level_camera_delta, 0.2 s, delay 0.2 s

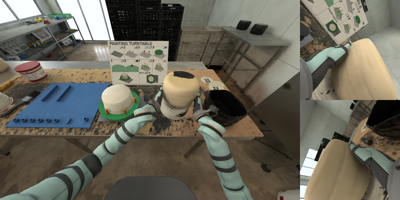R 178 359 363, -69 -19 70, 61 37 70, 31, tips 56 80 65, 26 118 84, 3 128 87. L 117 361 379, 95 -18 26, 18 -38 -91, 30, tips 57 -79 65, 27 -118 84, 1 -124 90. Base. Head 0 40. Camera 1362, 0 74 67, 100 0 0

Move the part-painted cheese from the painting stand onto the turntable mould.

R485489503502495500485t496498506i501494506m502487512 L516487493502505499485t493500505i501506506m504514512 B500500500 E500500
